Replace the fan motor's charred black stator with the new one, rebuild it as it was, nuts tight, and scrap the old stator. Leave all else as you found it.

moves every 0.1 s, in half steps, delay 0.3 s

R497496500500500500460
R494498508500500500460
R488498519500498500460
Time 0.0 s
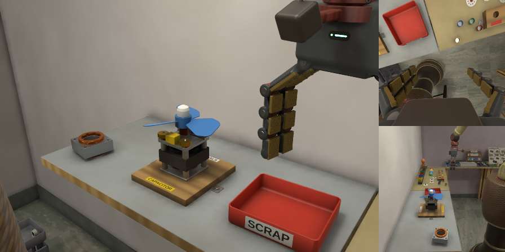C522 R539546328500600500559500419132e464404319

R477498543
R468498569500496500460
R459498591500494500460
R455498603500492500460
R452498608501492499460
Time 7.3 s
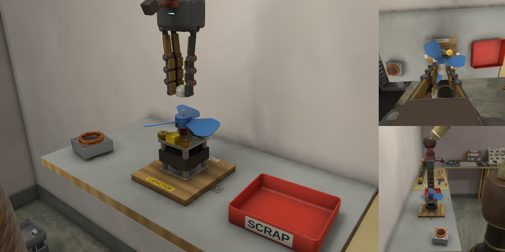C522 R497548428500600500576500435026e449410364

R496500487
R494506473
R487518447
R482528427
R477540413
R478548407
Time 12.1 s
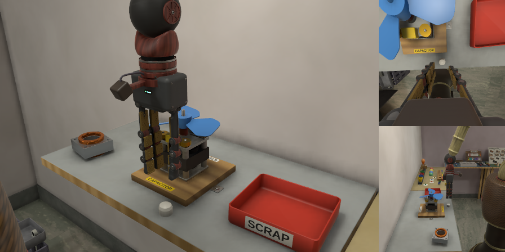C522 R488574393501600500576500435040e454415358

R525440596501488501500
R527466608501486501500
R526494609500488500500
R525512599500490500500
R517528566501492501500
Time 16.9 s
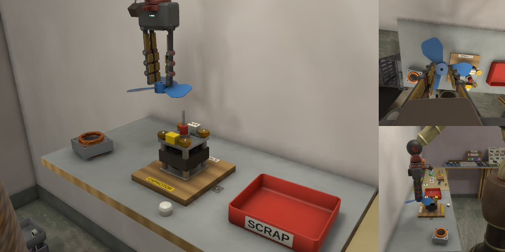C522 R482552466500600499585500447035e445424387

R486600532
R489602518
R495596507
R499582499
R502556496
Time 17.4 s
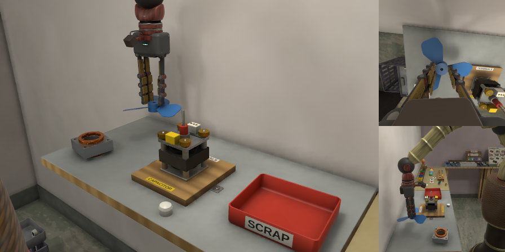C522 R475573482500600499585500447035e445443402

R502534496
R502516496
R499510496
R500504497
hold
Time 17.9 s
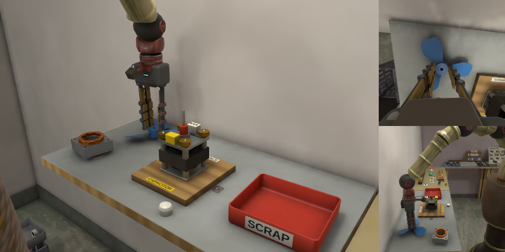C522 R474592484500600500585500447035e446455407

hold
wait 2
R499496496500500500511
hold
hold
R500494497
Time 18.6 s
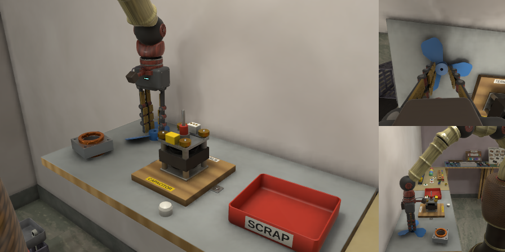C522 R474594484500600500585500447035e447457407

hold
hold
hold
R499484496
R500468494501500499486
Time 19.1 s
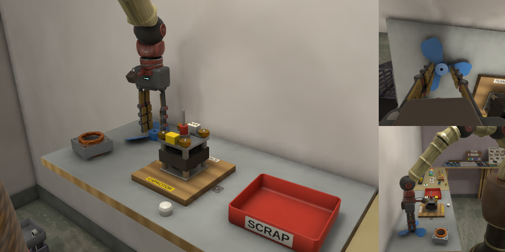C522 R475594483500600500585500447046e447456407

R505440485501502499500
R510422469
R521414446500504500500
R529420425499506501500
R536428411499506501500
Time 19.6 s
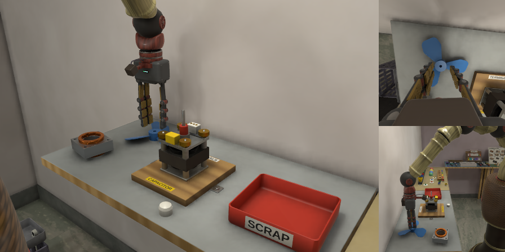C522 R475587482500600501585500447045e446452405

R537436407499508501500
R537438404497508500500
R536436405497508500500
R537436404497506500500
R537436407499506501500
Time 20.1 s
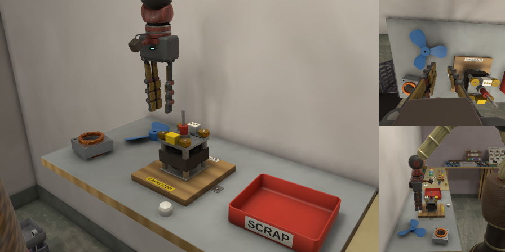C522 R483569463500600501582501442032e448432391

R537438407499506501500
R536444408497508500500
R531468421497506500500
R524500437499506499500
R515542460
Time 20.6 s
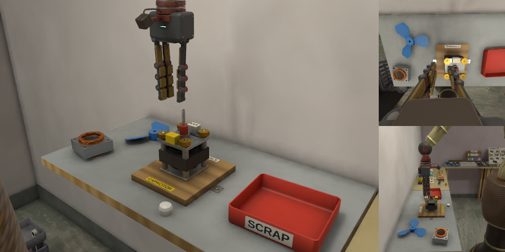C522 R492554440500600501578501438032e449417374

R508568479
R502570490
R502554496
R499534496500500500500
R497524494
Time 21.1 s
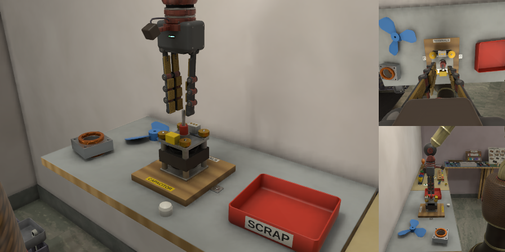C522 R497561429500600500576500435032e452415369

R499510496
hold
hold
R500496497500500500477
hold
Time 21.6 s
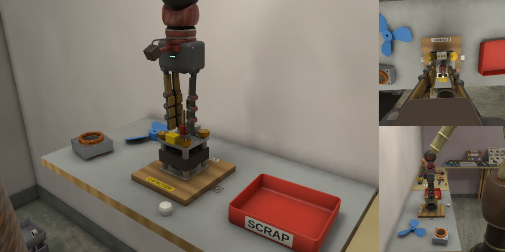C522 R497569428500600500576500435032e455421372

hold
hold
hold
hold
hold
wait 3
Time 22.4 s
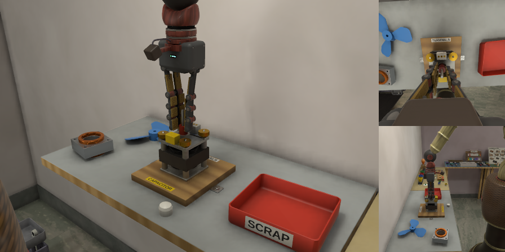C522 R497569428500600500576500435018e455421372

hold
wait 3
R499490499
R499482499
R499470499
R500460497
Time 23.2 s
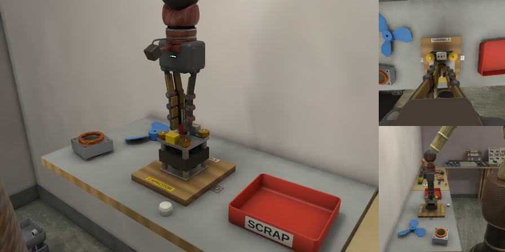C522 R497569428500600500576500435017e455421372

R500454497
R500452497
R499450499
R500452497
R500460497
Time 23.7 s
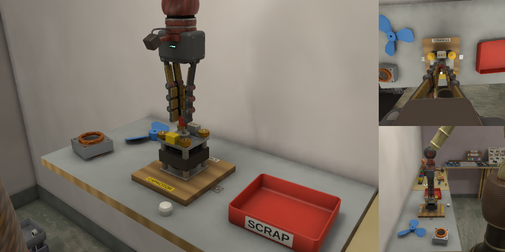C522 R497563428500600500576500435017e453417370

R500468497
hold
R499492496
R499502496
hold
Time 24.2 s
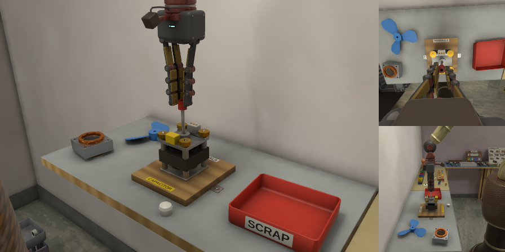C522 R497553429500600500576500435017e451412366

hold
hold
hold
hold
hold
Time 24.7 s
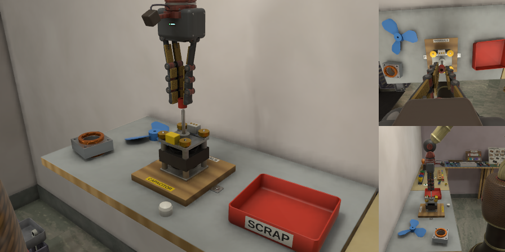C522 R497553429500600500576500435017e451412366

hold
hold
R501486499
R507480505
R520484519
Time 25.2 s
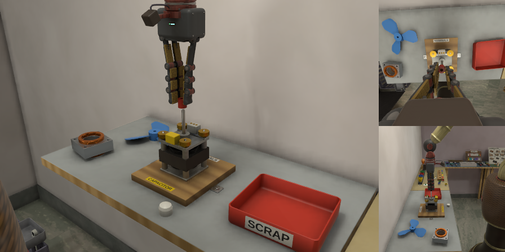C522 R497553428500600500576500435017e451412366

R534502537
R548528553
R555548564
R556564562
R552570558
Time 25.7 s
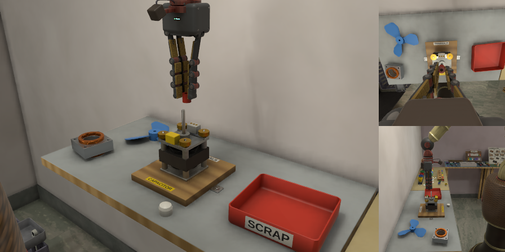C522 R501551432500600500576500435017e453414368

R542582546
R533588540
R523598528
R519600521
R509594510
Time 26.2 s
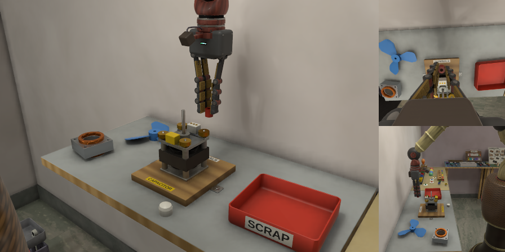C522 R514567448499600499576500435017e464433382

R506578503
R500552500
R497530497
R499514499
R500510497
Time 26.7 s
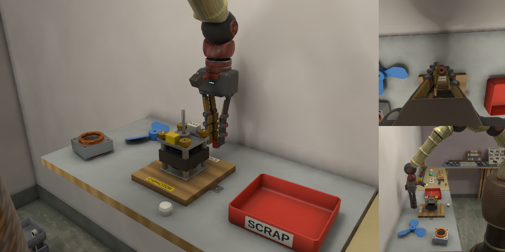C522 R518591453499600499576500435017e471452391

hold
hold
hold
R497500497500500500515
hold
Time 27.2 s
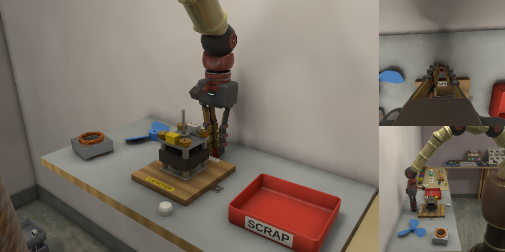C522 R518597453500600500576500435017e472455392

hold
hold
hold
R500494497
hold
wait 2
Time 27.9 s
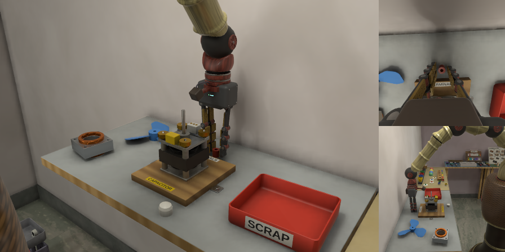C522 R518597453500600500576500435032e472456392

hold
R499486499
R500470497
R500442497
R500418497
R497398497
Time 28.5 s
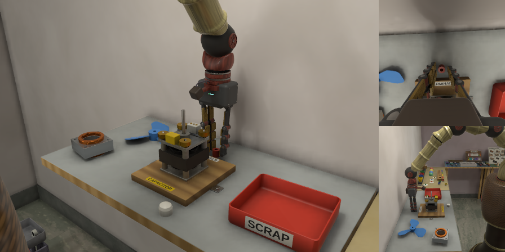C522 R518596453500600500576500435032e472455392

R497390494500500500540
R489392485500500500540
R479400471500500500540
R457422447499500501540
R440446428499500501540
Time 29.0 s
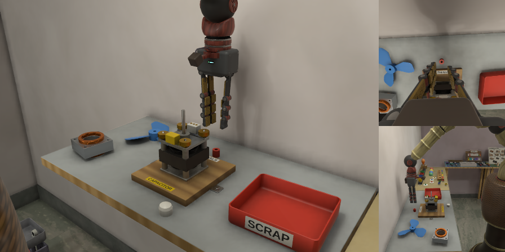C522 R518574453500600501576500435032e468441387

R429466416499500501540
R428472414500500500540
R428476411499500501540
R429480413499500501540
R433486417499500501534
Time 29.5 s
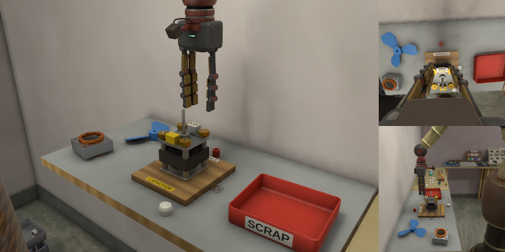C522 R505559438501600501576500435051e458422375

R437502425
R453534442
R471562462
R487576482
R496568493
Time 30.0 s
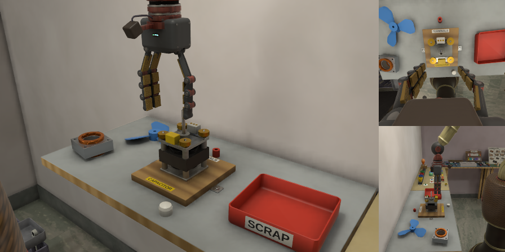C522 R489558418501600501576500435095e447410362

R499548496
R499526496
R499510496
hold
hold
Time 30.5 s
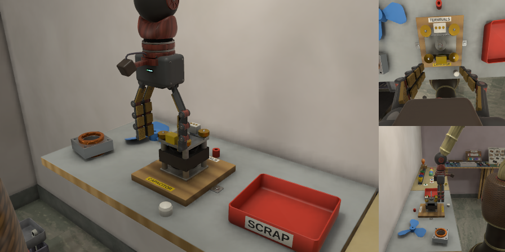C522 R486574415500600500576500435098e451417367

R499496499
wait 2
R494496503
R494496511
R519496539
R551498565
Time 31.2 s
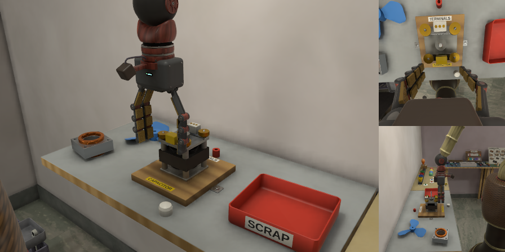C522 R486575415500600500576500435098e452418368

R572498583
R580496597
R575498594
R567496577
R556492547
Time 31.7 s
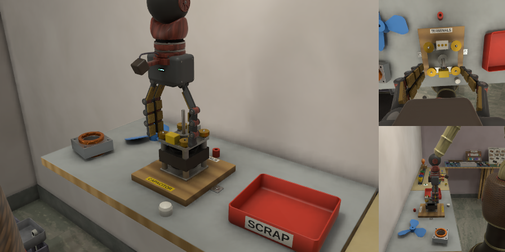C522 R494575426500600499576499435098e455423374

R533494497
R490496447
R451492423
R423494406
R423494400
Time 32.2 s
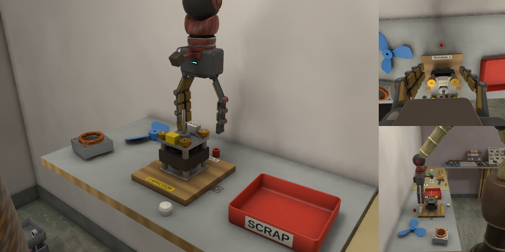C522 R509575441500600499576500435098e463432381

R426494403
R431498414
R443498449
R464498493
R509498546
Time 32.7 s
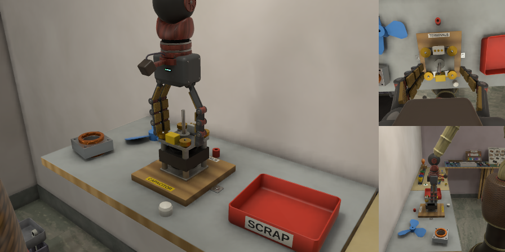C522 R493574422501600501576500435099e455421370

R547500573
R572498586
R577496594
R572496591
R568496576
